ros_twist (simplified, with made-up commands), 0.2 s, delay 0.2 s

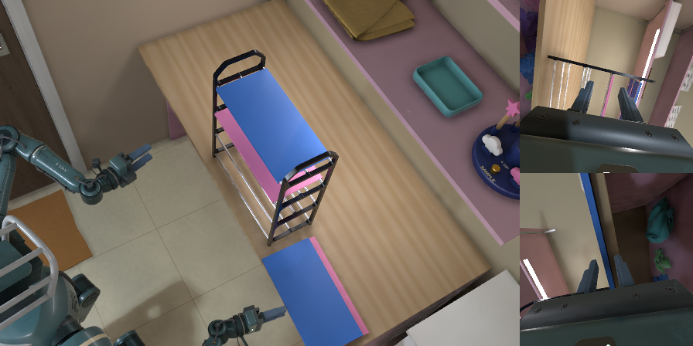R 582 -469 4, 90 -43 -2, -2 0 -100, 30. L 565 134 260, 100 2 -6, 6 0 100, 45. Base. Camera 102 -654 1728, 40 30 -87, 71 -70 8

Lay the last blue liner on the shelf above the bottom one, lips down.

right_twist: {linear: {x: 0.018, y: -0.007, z: 0.002}, angular: {x: -0.01, y: -0.06, z: 0.09}}
right_gripper: {position: 0.030}
left_twist: {linear: {x: 0.000, y: 0.000, z: 0.000}, angular: {x: 0.00, y: 0.00, z: 0.00}}
left_gripper: {position: 0.045}
cmd_vel: {linear: {x: 0.000, y: 0.000}, angular: {z: 0.00}}
